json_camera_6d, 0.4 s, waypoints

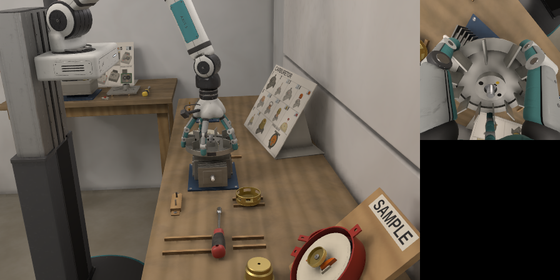R 2 7 1424, 4 94 33, 25 -33 91, 158, tips 0 -89 144, 84 -25 147, 53 74 145, -53 75 145, -86 -25 146. Base. Camera 1446, -4 -94 -34
{"arm": {"position": [0.002, 0.007, 1.424], "rotation": [-0.968, -0.045, 0.246, 0.247, -0.334, 0.910], "gripper": 0.158, "thumb": [0.000, -0.089, 0.144], "index": [0.084, -0.025, 0.147], "middle": [0.053, 0.074, 0.145], "ring": [-0.053, 0.075, 0.145], "little": [-0.086, -0.025, 0.146]}, "base": [0.000, 0.000, 0.000]}

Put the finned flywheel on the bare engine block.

{"arm": {"position": [0.002, 0.010, 1.426], "rotation": [-0.968, -0.044, 0.247, 0.247, -0.334, 0.910], "gripper": 0.150, "thumb": [-0.001, -0.076, 0.149], "index": [0.043, -0.006, 0.151], "middle": [0.023, 0.039, 0.151], "ring": [-0.019, 0.036, 0.151], "little": [-0.048, -0.009, 0.152]}, "base": [0.000, 0.000, 0.000]}
